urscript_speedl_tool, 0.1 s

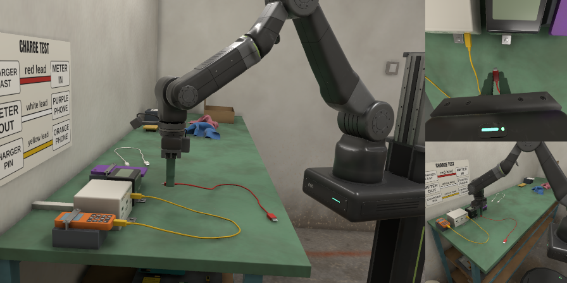R -89 299 904, 1 100 0, -10 0 99, 12. Base. Camera 368, 1 21 98, 100 -6 0

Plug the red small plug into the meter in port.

speedl(in_tool([0.143, 0.013, 0.051, -0.03, 0.05, 0.26]), a=5)
rq_move(255)
set_base([0.000, 0.000, 0.00])
